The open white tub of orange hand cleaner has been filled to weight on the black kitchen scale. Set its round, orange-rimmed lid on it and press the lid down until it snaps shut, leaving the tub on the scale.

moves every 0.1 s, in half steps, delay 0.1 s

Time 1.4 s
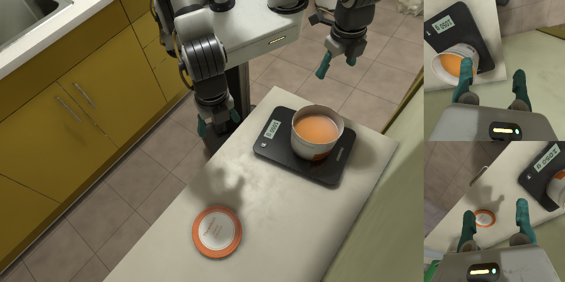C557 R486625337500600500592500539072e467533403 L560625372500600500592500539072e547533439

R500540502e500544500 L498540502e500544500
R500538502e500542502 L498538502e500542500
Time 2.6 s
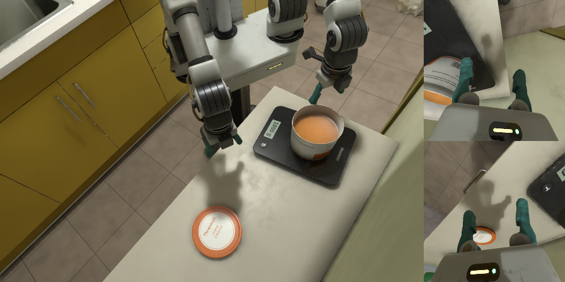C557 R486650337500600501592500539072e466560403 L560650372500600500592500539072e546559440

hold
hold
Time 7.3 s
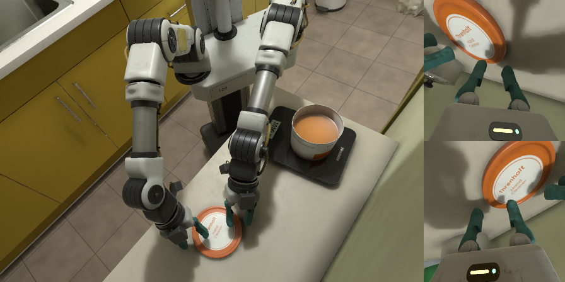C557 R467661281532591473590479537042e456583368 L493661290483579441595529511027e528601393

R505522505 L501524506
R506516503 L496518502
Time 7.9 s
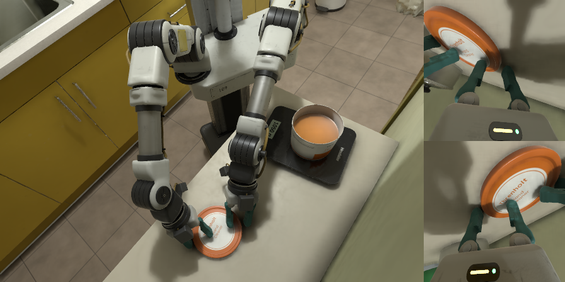C557 R469666282532591473590479537042e457583367 L492665290484579441595528511028e527603392

hold
hold
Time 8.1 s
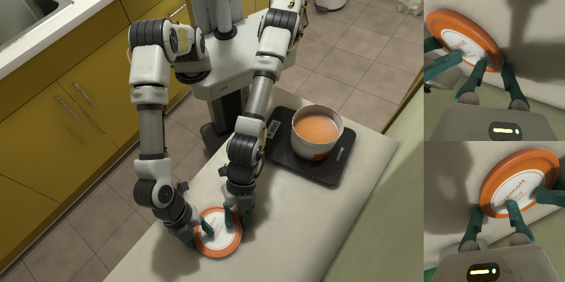C557 R469666283531591473591480537043e457583367 L492665290484579441595528511028e526604392

R509484507 L499486504
R516464512 L505466507
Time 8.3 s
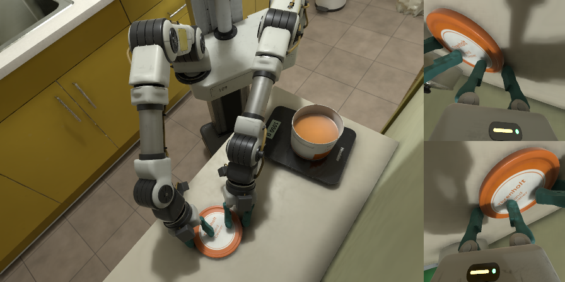C557 R469666283531591473591480537043e457583367 L492665290484579441595528511028e526604392

R529440525 L523440521
R547426540 L539426537498502502500
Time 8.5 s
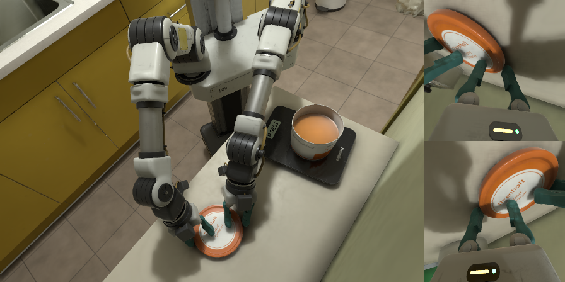C557 R470663283532591473591480537043e458581369 L492663290484579441595528511028e527602393

R561426553500502500500 L553424552
R568432558 L562430557500504502500
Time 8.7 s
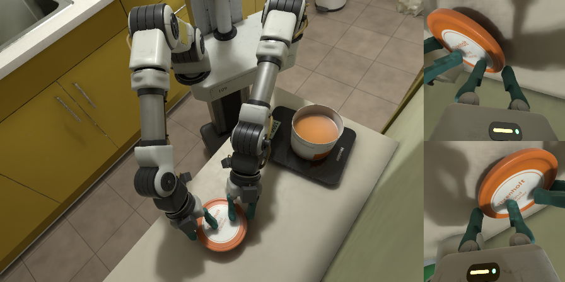C557 R474656287532591473591480537043e459576373 L496656294483579441595528511028e530593396

R574436561502502498500 L566436560
R574440563 L568442560
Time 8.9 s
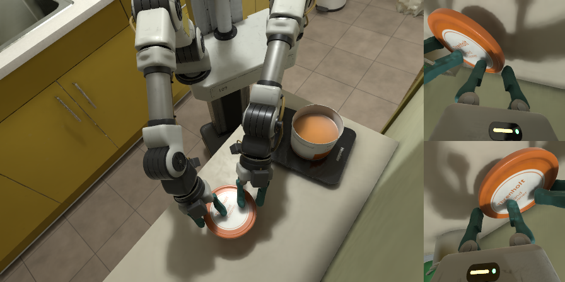C557 R480649292531591472591480536043e462571380 L503649299482578440595529510028e535584402

R577444565 L568444562
R579446565 L570446564
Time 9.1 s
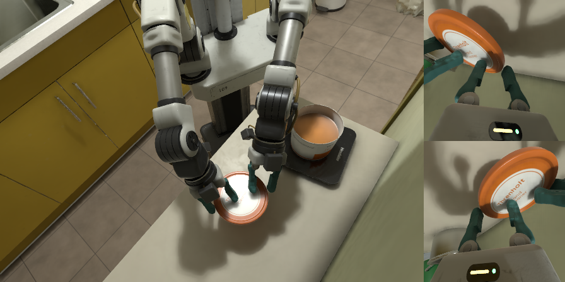C557 R488643299531591472591479535043e464567386 L510643305482578441595529509028e540576408

R579450567 L570450564
R579454567 L573454565
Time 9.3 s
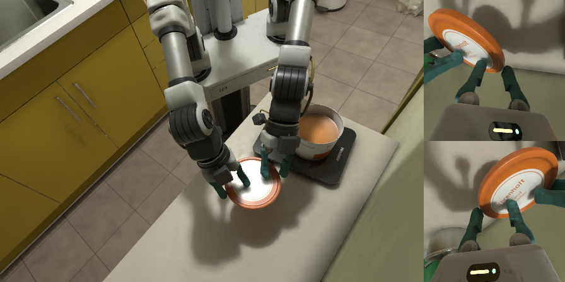C557 R495638305531591472591479535043e466564393 L517637312482578441595529509028e545571415

R581460566500496500500 L573460565502498500500
R585464568500494500500 L577464569
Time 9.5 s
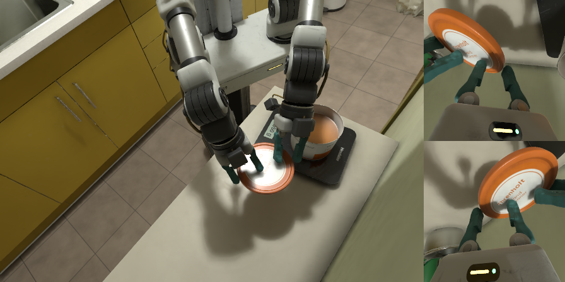C557 R503633311531591472591479535043e467562398 L525633318482578441595529509028e548566423

R585472568502494498500 L577472571500496500500
R585478568502492498500 L577478571500494500500
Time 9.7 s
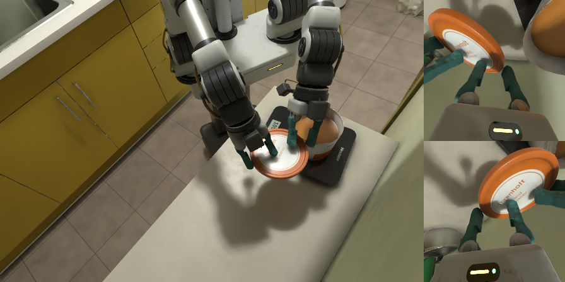C557 R511629318531591473591480537043e467561403 L533629325483579441595529511028e549563431

R585484566500492500500 L575486569502492500500
R583490564500492500500 L571492568502492500500
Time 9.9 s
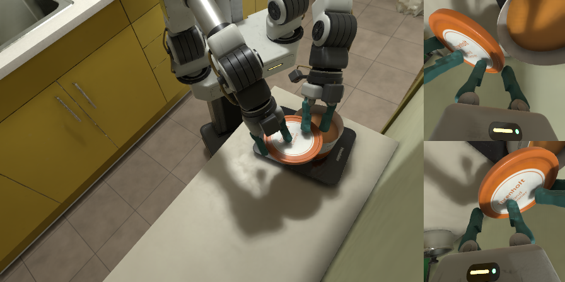C557 R520627325532591474590479539043e468560406 L542627333484578440595529513028e548560438

R571496556500492498500 L562498559500492500500
R558498545502492498500 L548500548500494502500
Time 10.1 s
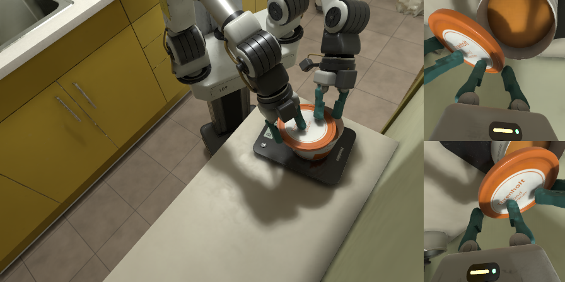C557 R528626331532591474589480541043e468560408 L550626340487579440595528516028e546559444

R542502533502494498500 L533504534
R529506523 L521506522502498500500
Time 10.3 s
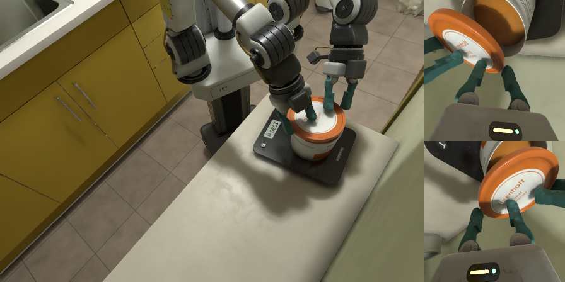C557 R534626336533591475588480543043e469560408 L555626345488578439594529518028e543559448

R516504514500498498500 L507504511
L500500504500500500500
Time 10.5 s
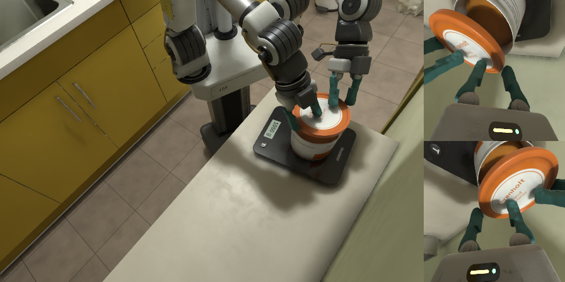C557 R537627338533591476587480544043e470560408 L558627347488579439594529519028e543559449

hold
hold
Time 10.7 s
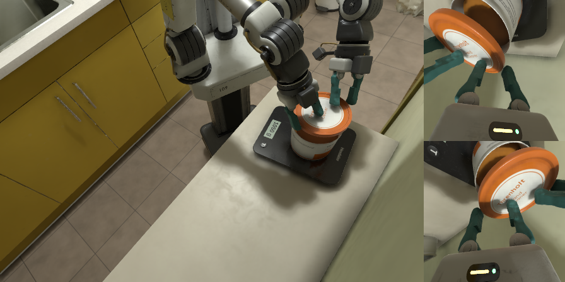C557 R538627338534591476587480545043e470560408 L559627347489579439594528519028e543559449

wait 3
R502510504498498502500 L494514503499500504500
R502524504497498506500 L494530503497500506500
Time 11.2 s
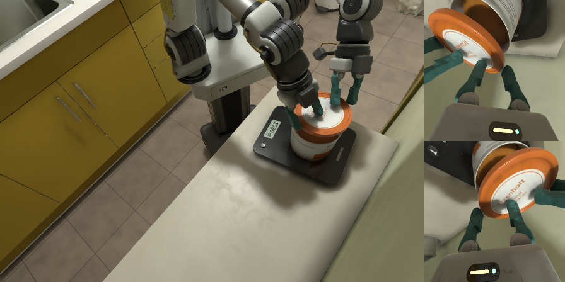C557 R538627338534591476587479545043e470560408 L559627347489579439594528519028e543559449

R505530505497500508500 L496538502497502508500
R507528505497500506500 L498536502495502511500
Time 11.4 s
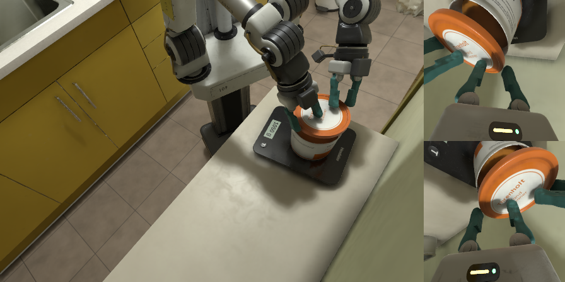C557 R538630338532592475587482545043e470560407 L559630348487578439593530519028e544559448

R505522505497500504500 L498528502
R503516506 L496518502
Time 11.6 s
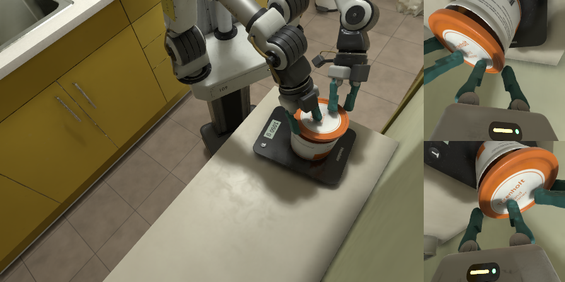C557 R538633338529592474588485545043e471561406 L559634348484577438592534519028e545559447

R498508502 L490510501
R494504499 L488504498
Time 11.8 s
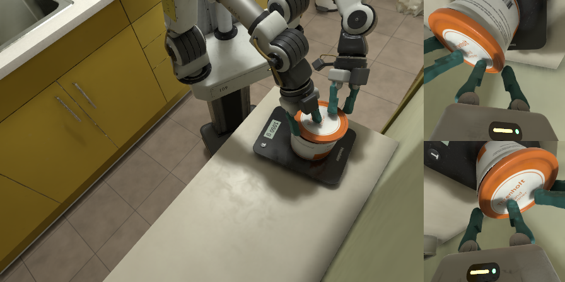C557 R538635339528592473588487545043e472561406 L559636348484576437592535518028e546559446

R494502499501500496500 L485500496500500498500
R496504500503500494500 L488498498501500496500
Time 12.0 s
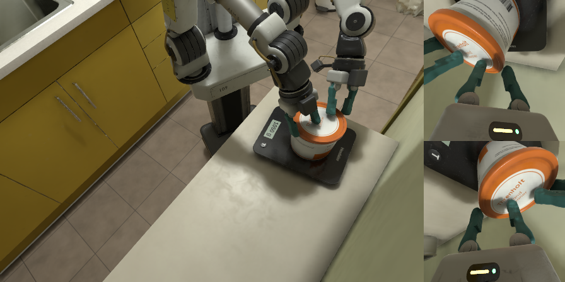C557 R537636338528592473588487545043e472561406 L559637348484576437592535518028e546559446

R498508502503498492500 L490502499503502494500
R500512502505498489500 L494504499505502491500
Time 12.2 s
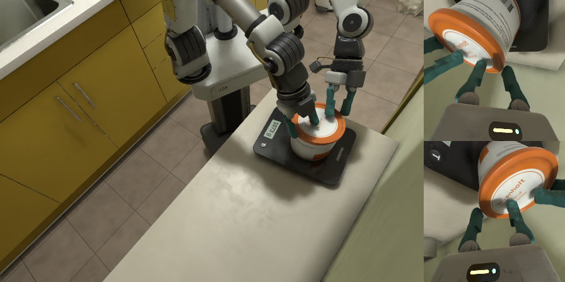C557 R537636338529592474588485545043e471561406 L558637347485577438592533519028e546559446

R500518502503500492500 L494512499503500494500
R502522502 L494522501
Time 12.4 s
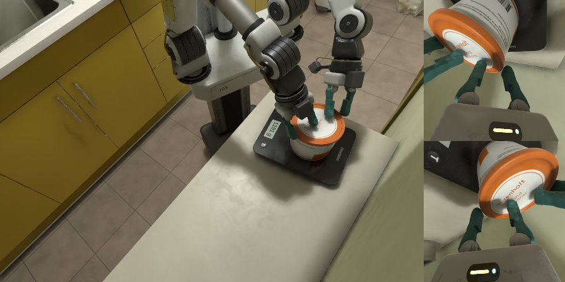C557 R536638338532591476587481545043e471561405 L558637347487578439594530519028e546559445

R502526504 L494528501
R502532502 L494534501
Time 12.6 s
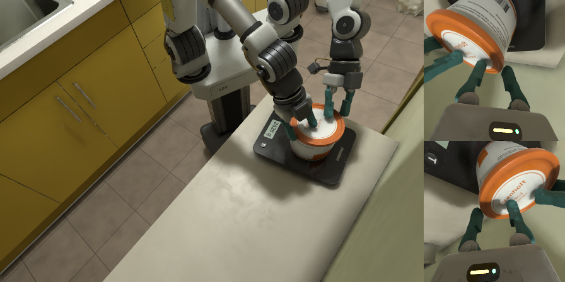C557 R536638338534591475587479545043e471561405 L558638347489578439594528520028e546559445

R502534502
R502532502
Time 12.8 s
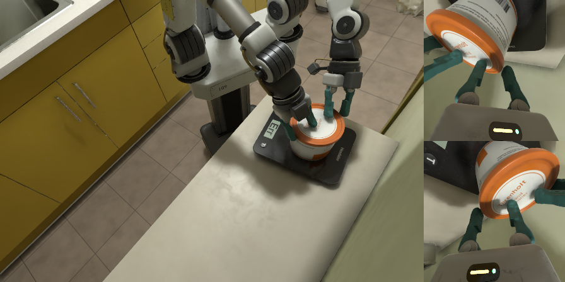C557 R536639338536590475587478545043e471560405 L558638347489577437593530520028e547559444

R500522500 L498522500
R496510499 L500510500
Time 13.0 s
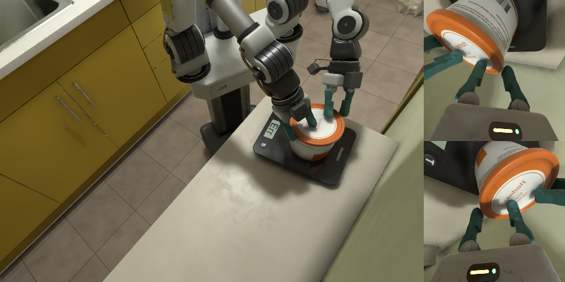C557 R536639338537590475586477545043e471560405 L558638347488577437593530520028e547559444

R495500495 L502502500
R493494495 L504494501503502496500
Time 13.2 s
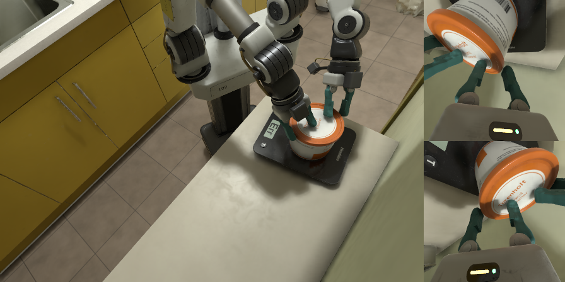C557 R536639338537590476586477545043e471561405 L558638348487578438593531520028e546559445

R493494495
R498494500 L502496502
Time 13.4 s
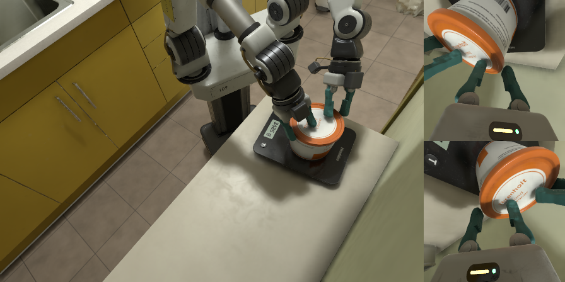C557 R536638338535591477587478545042e471561405 L558638348488578439593530519027e546559445

hold
hold
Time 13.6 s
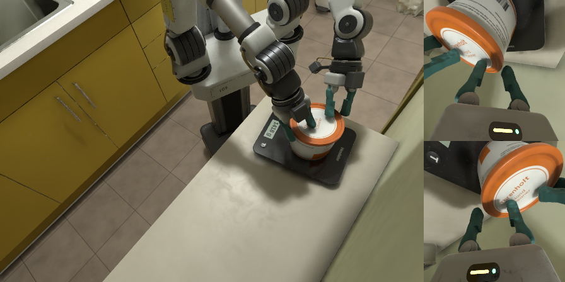C557 R536638337534591476587479545042e471561405 L558638347488579439594529519027e546559445

hold
hold
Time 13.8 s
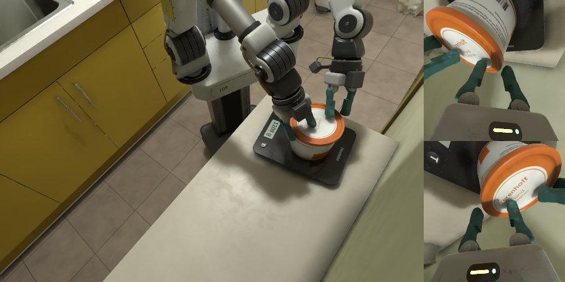C557 R536638338534591476587479545042e471561406 L558637348488579439594529519027e546559446

hold
hold
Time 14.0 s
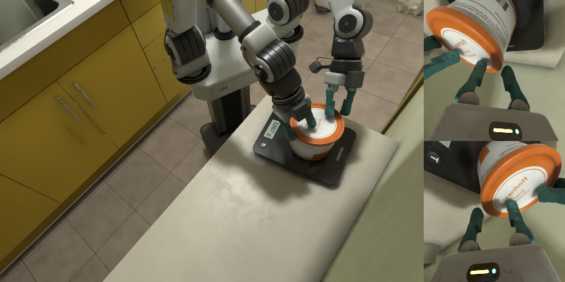C557 R536638338534591476587479545042e471561406 L558637348488579439594529519027e546559446

R496500500
R496502500 L498500500
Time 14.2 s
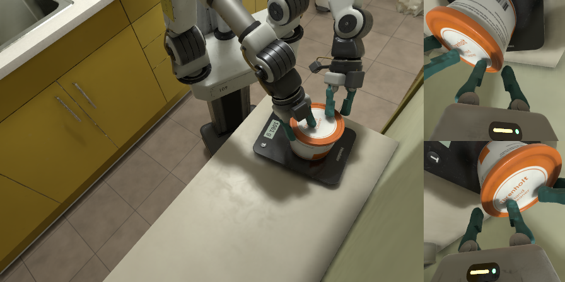C557 R536638338534591476587479545042e471561406 L558637348488579439594529519027e546559446

hold
hold
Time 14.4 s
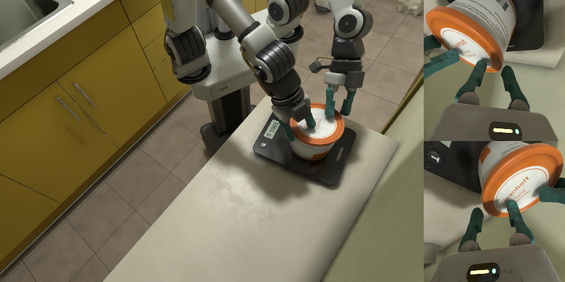C557 R535638337534591476587479545042e471561405 L558637347488579439594529519027e546559445

hold
R481492494500500500530 L515492510500500500540
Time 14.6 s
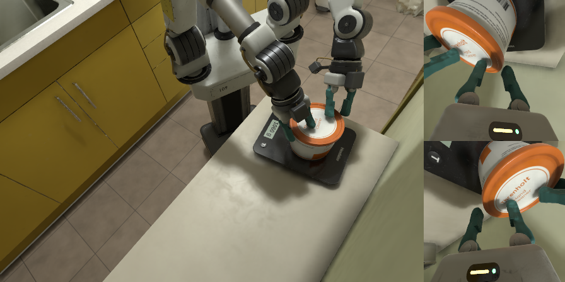C557 R535638337534591476587479545042e471561405 L558638347488579439594529519027e546559445

R466482488 L530482516500500500540
R465466492 L531466518500500500540
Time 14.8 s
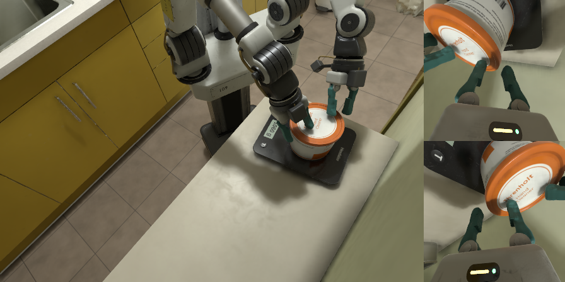C557 R533637336534591476587479545042e470560406 L561637348488579440594529519027e546559446

R471452498 L523452519500500500540
R477436507 L511436523500500500540
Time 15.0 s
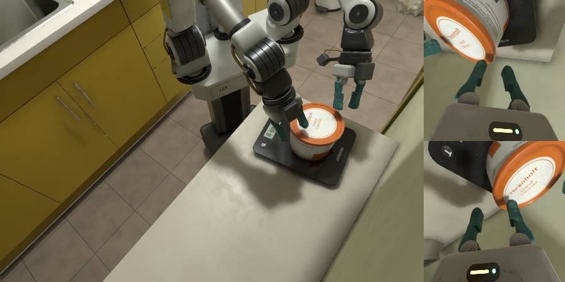C557 R530633336534591476587479545048e469560408 L564633350488579440594529519027e545559448

R480428517 L501428524500500500540
R485434524 L493434527500500500540
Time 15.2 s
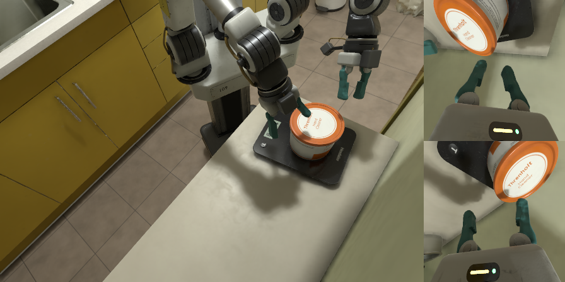C557 R527626336534591476587479545072e467559411 L564625352488579439594529519027e542558451

R489446526 L489446526500500500540
R493462521 L490464519500500500540
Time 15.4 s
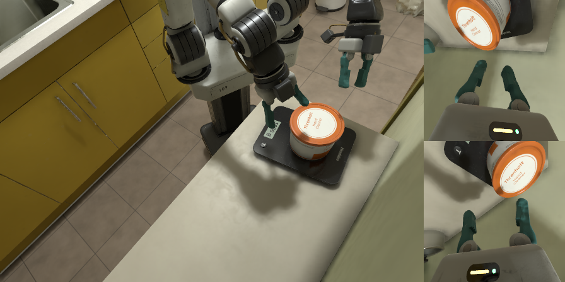C557 R526620339534591476587479545072e465559415 L564619355488579439594529519032e539559455

R496478515 L494480513500500500531
R497490506 L497490506
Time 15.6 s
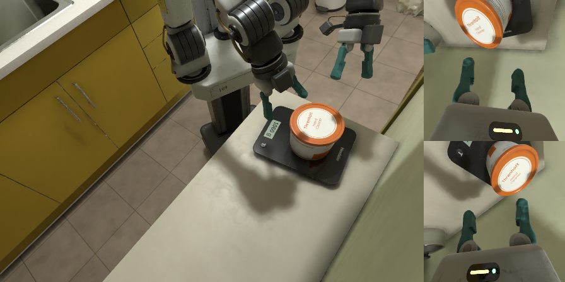C557 R525616341534591476587479545072e464558418 L563616357488579439594529519067e536559458

hold
hold
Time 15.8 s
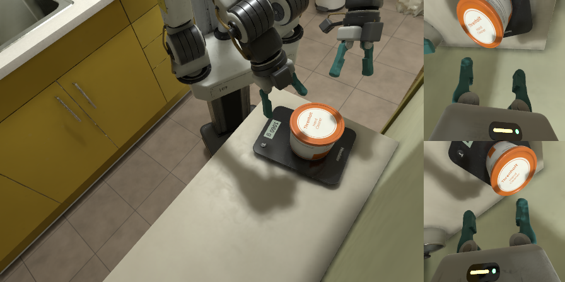C557 R525615341534591476587479545072e463558418 L563615357488579439594529519072e536559459

hold
hold
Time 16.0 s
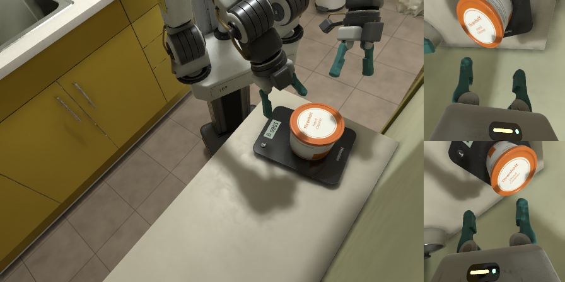C557 R525616341534591476587479545072e463558418 L563615357488579439594529519072e536559459

hold
hold
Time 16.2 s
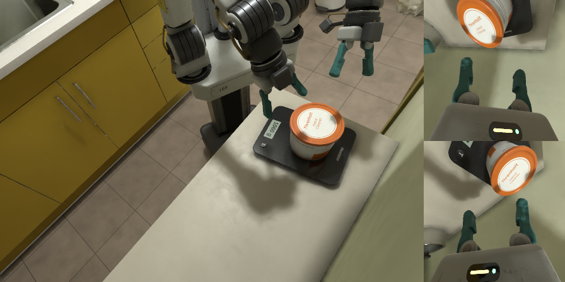C557 R525616341534591476587479545072e463558418 L563615357488579439594529519072e536559459

hold
hold
